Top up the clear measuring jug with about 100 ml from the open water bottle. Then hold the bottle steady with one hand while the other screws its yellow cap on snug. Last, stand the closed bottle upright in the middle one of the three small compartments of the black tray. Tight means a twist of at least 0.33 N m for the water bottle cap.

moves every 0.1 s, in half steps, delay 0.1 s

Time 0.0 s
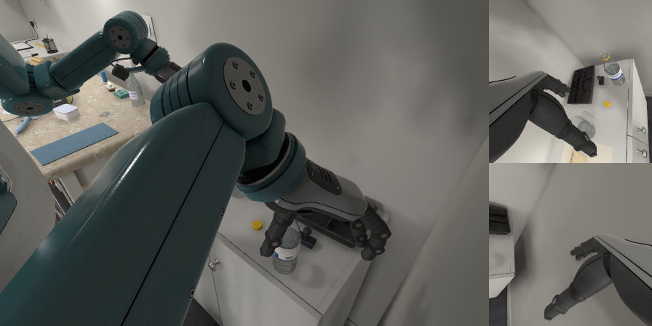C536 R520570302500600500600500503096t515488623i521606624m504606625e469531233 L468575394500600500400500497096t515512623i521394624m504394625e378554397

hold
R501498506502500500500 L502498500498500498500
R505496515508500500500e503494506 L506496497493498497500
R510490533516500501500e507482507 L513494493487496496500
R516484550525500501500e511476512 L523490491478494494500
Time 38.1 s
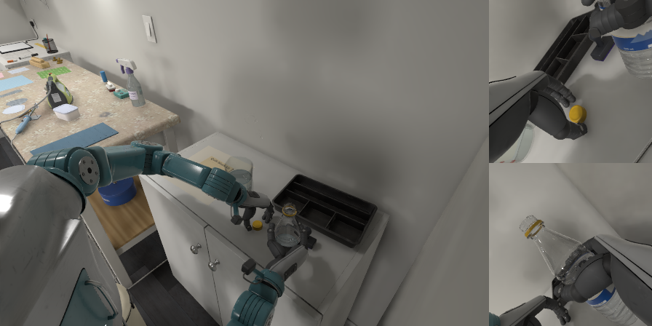C536 R521636365490500599599500510028t516522624i521571624m504559625e462634256 L506659388500600500415500447041t515481624i521426626m504426625e423616417

R502500500t501526493i500486497 Lt500495500i500506500m501505500
Rt501524493i499487497m500489496 L500498500t500496500i500506500m500505500
Rt501520494i499490498 Lt500496500i500506500m500505500
Rt501519495m500490496 Lt500496500i500506500m500505500
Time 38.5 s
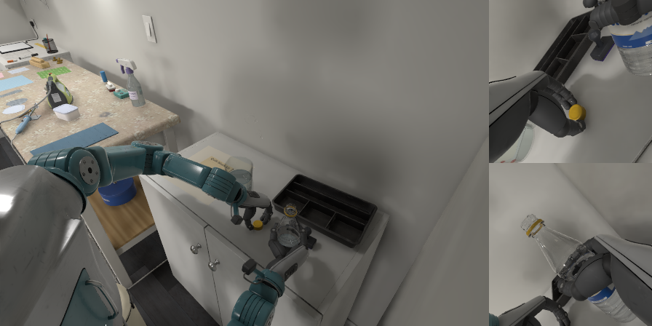C536 R522636365490500599599500510016t516530622i521565623m504556624e462634256 L506659388500600500415500447030t515477624i521433626m504431625e423616417

Lt500501500i500501500m500505500
L500492500t500501500m500505500
L500480500m500505500
L502460500500498500500m500505500
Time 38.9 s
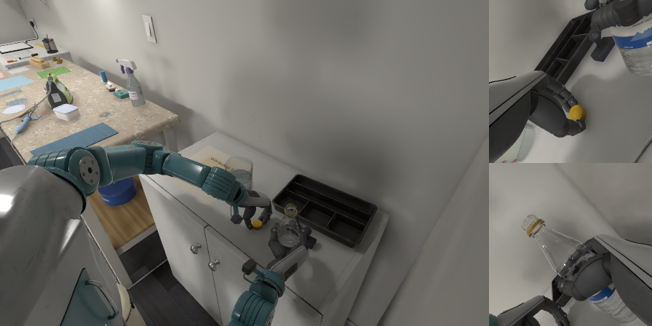C536 R522636365490500599599500510016t516529622i520565623m504556623e462634256 L506657388500600500415500448028t515478625i521434626m504437626e424615417

L504436497500494500500t500494499i500504499m500501499
L506418489500486500500t501486497i500509497m500502498
L511410482500476500500i500508498
L512416477500470500500t501485497i499509498m500504499e580504472
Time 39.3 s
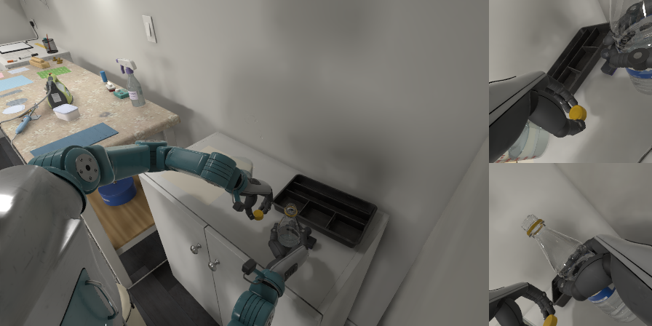C536 R522636365490500600600500510016t515529622i520565623m504556623e462634256 L507642386501600500421500439025t515476624i522435625m504437625e432615415

L512432477500472502500t501484496i499510497e576484481
L511444482500476502500t502483496i499512497m500505499e565448500
L511450482500478500500t502480495i499514496m501506498e554410516
L509450484500478500500t502478494i499515495m501507497e547388519
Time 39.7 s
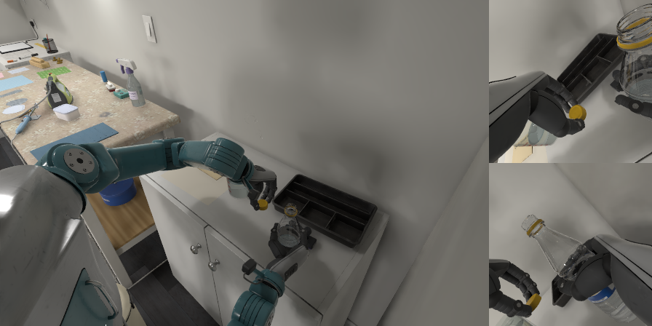C536 R522636365490500600600500510016t516529622i520565623m504556623e462634256 L509629382500600500433500426024t515475624i521435626m504438625e446605414

L509450486500478500500t503477493i499516494e541386512
L510450488498478500500e537394501
L511446486498476500500e537396491
L511440482498474500500t502480494i499514495m500506497e533392483
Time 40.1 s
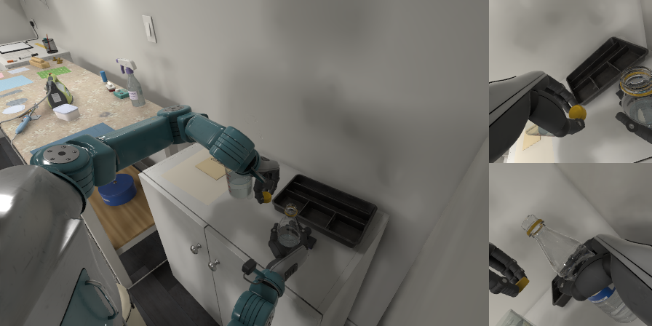C536 R522636365490500600600500510016t516529622i521565623m504556623e462634256 L511619379500600500446500416024t515475624i521435625m504438625e454583415

L512434479500472500500t502484496i499511497m500504498e533394473
L517430472500470500500e535394461
Re502498500 L521432463500466500500e538396444
L529444452502462500500e547406426
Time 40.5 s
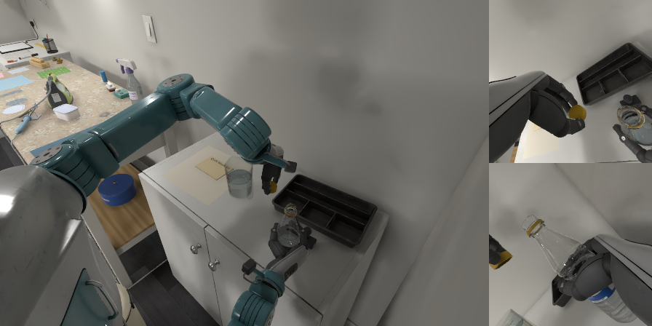C536 R522636365490500599599500510016t515529622i521565623m504556623e462634256 L514605373500600499466499406024t515475624i521435626m504438625e462561407

L533462441502462500500t502481495i500514496m500505498e551430417
L538486434500466500500t502479494i500515495m500506498e551446408
L536502436500472500500t502477493i500517494m500507497e542460414
L524514457500482498500e527478442
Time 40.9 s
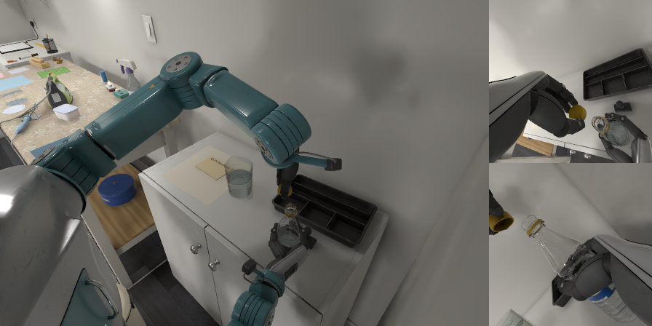C536 R522636365490500599599500510016t515529622i521565623m504556623e462634256 L522601360499600500491500400023t515475624i522435625m504438625e472549389

Rt500519494m501490495 L510522480e515496473
L504516497t502480494i498514495m501505498e503498493
Lt502484496i498511497m501504499
L500500500
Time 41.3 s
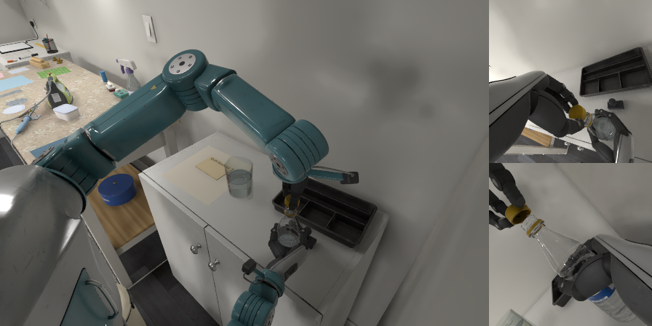C536 R522636365490500600600500510015t515530622i521565623m505556623e462635256 L523604358500600500494500400024t514475624i522436625m504438625e473548385

hold
hold
L499506496
L499512494e502494491
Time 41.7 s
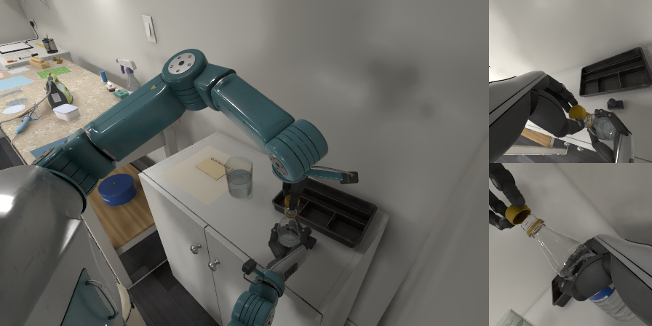C536 R522636365490500599599500510015t515531622i521565623m505556623e462634256 L523604358500600500494500400024t515475624i521435626m504438625e473548386

L499516496
L500516498
L498516500
L500512500500506500500
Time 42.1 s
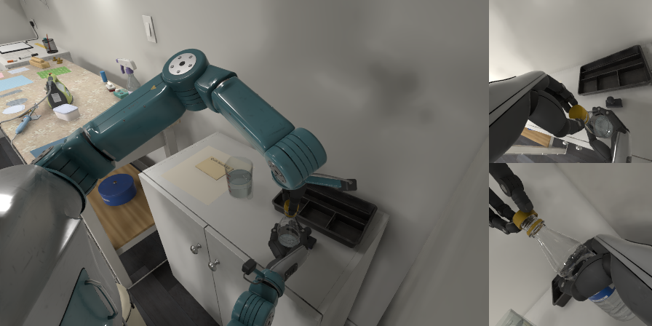C536 R522636365490500599599500510014t515531621i521565623m505555623e462634256 L523607357500600500494500400024t514475624i521435626m504438625e474548385

L502506500500542500500
L502504500500584500500
L502502500500608500500t503481495i499513495m500505497e451502571
L502502498500612500500t503479494i499515495m500506497
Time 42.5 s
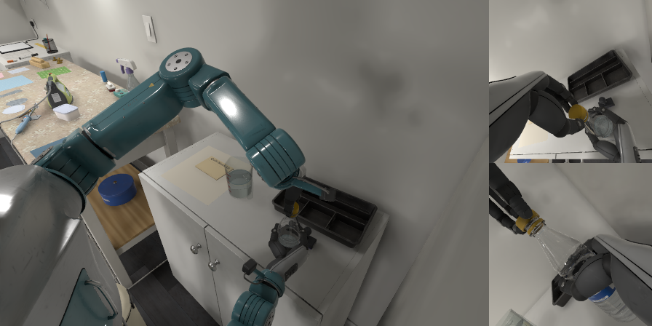C536 R522636365490500599599500510014t515531621i521565623m505555623e462634256 L523608357500600500448500415024t515475624i521435625m504438625e468548394

L502502498500612500500t503477493i499516494m500506497
L500502498498612500500e434532578
L500502498498612500500
L499500496500610500500m501505498
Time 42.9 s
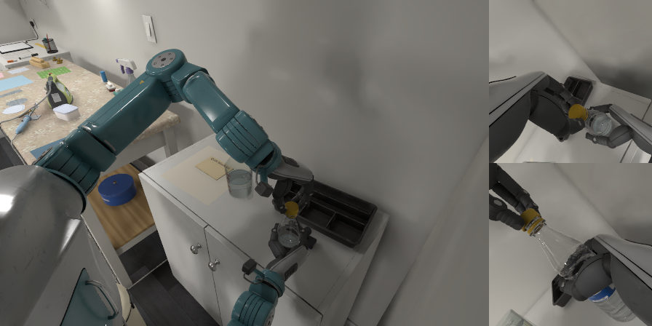C536 R522636365490500600600500510014t515531621i521564623m505555623e462634256 L523608356500600500402500478023t516475624i521435625m504439624e455554410

L500500498500606500500
L500500500500600500500
L500500500500596500500e488522512
L498500498500594500500
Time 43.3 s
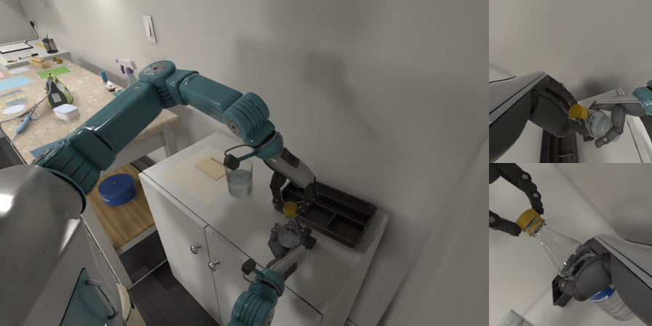C536 R522636365490500600600500510014t514531621i521564623m505555623e462634256 L523608356500600500412500548023t516475624i521436625m504439624e448562416

L498500498500594500500e519514492
Rt502517496i500493499 L498500500500598500500
L498500498500602500500
L498500498500608500500e563508457
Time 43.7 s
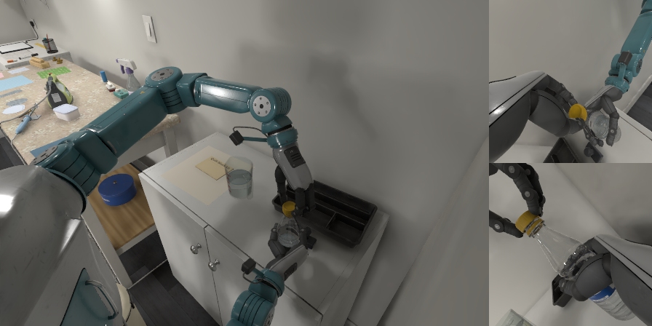C536 R522636365490500600600499510014t514530622i521564623m505555623e462635256 L523608356500600500463500593023t516475624i521435625m504439624e455565413

L498500498500610500500
L498498498500612500500
L498498500500612500500e574502420
Rt503518495 L498498502502612500500t501477493m500505499
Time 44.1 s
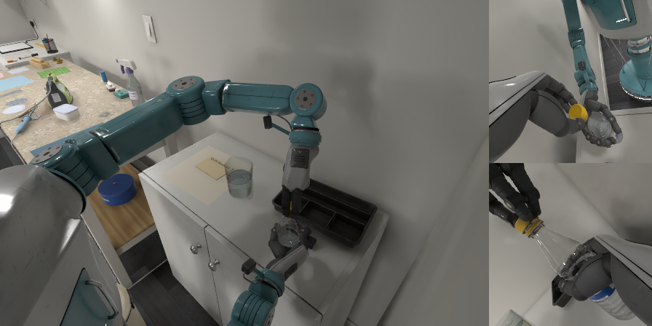C536 R522636365490500600600499510015t514530622i521565623m505555623e462634256 L522608356500600499540501592023t516475624i521435625m504439624e470567400

L498498502502602500500
L498498500502562500500
L498498500502524500500
hold
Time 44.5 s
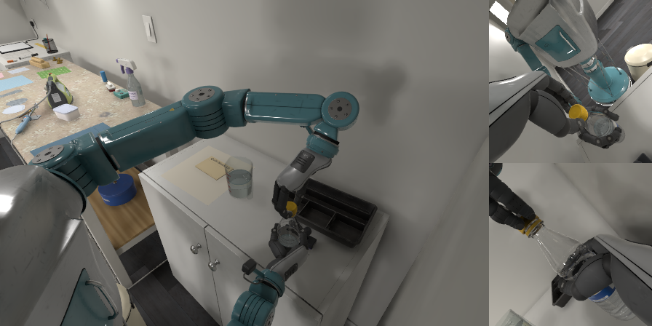C536 R522636365490500600600499510015t515530622i521565623m505555623e462634256 L522608356500600499578501563023t516475624i521436625m504439625e478567389

hold
Lt501478494i500515495
Lt500489498i500507498m500502499
Lt501500500i499500500m500499500
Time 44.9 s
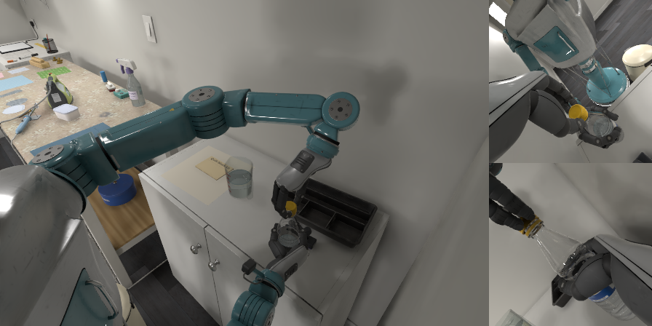C536 R522636365490500600600499510015t515530622i521565623m505555623e462634256 L522608356500600500578500562023t515475624i521436625m504439625e478567389

Rt503519494 Lt500501500i499499500
Lt500501500i500498500m500498500
Lt500501500i500498500m500498500
Lt500502500i500497500m500496500
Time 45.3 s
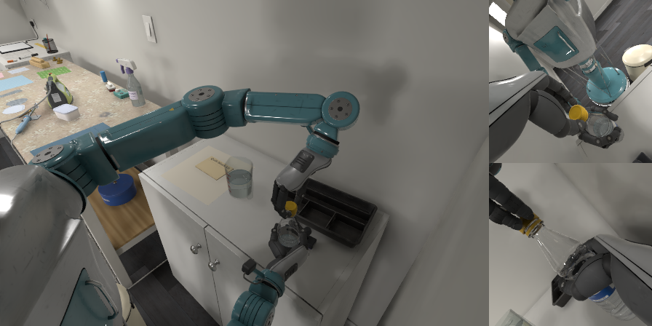C536 R522636365490500600600500510014t515531622i521565623m505555623e462634256 L522608356500600500578500562029t515478625i521433625m504436625e478567389

Lt500506499i500493500m500489500
Lt500507499i500493500m500489500
Lt500503500m500492500
Rt502517495i500492498 Lt500499500
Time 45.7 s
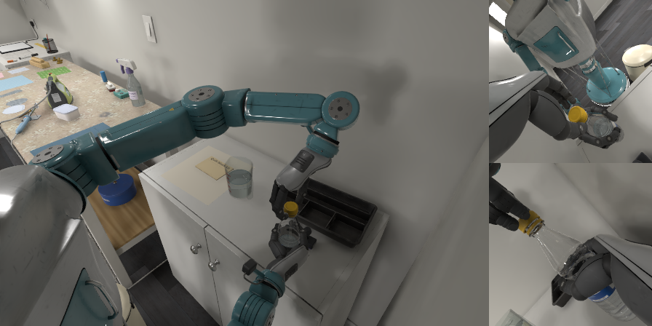C536 R522636365490500600600500510014t516531621i521565623m505555623e462634256 L522608356500600500578500562043t515484624i521426625m504426625e478567389

L500502502
L501506506
L499506506500476500500e486498523
L498504502500440500500
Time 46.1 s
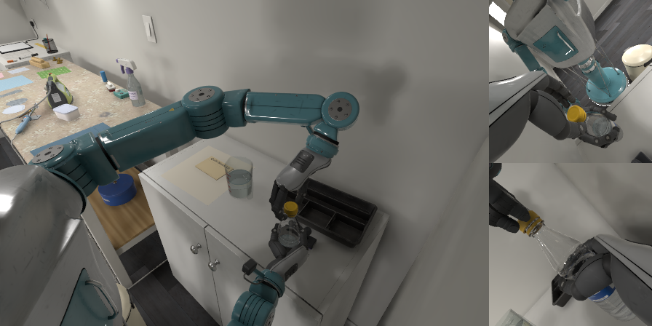C536 R522636365490500599599500510013t516531622i521564623m505555623e462634256 L522609357500600500574500567042t515482624i521425625m504425625e477567390

L498500500500416500500
L498500498500408500500e437498575
L499500496498406498500
L499498496498406498500
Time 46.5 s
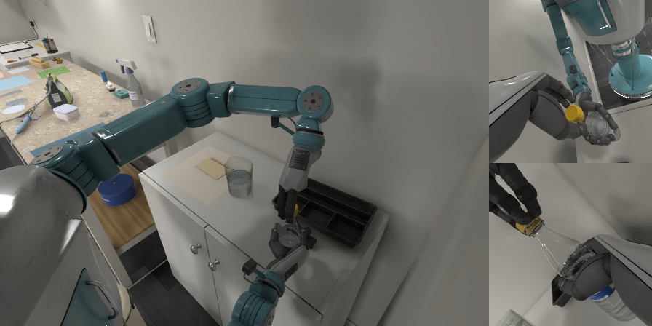C536 R522636365490500599599500510013t516531622i521564623m505555623e462634256 L522609357500600501521499598042t515482624i521425625m504425625e465566405

L500498498498406500500e433494556
L502500498500406500500
L501500496498430500500
L500498498498466498500
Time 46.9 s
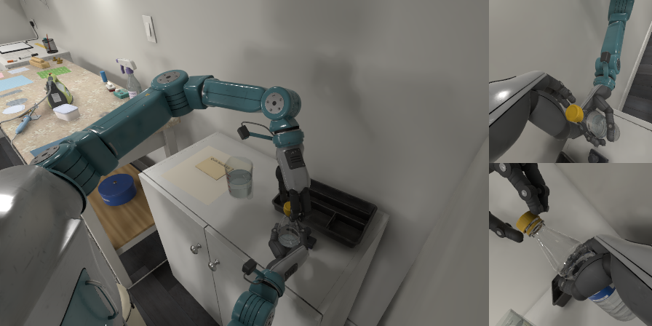C536 R522636365490500599599500510013t516531622i521564623m505555623e462634256 L522609356500600500460500592042t515482624i521425625m504425625e453565414

hold
L500500500
hold
Lt500497500i500503500m500503500
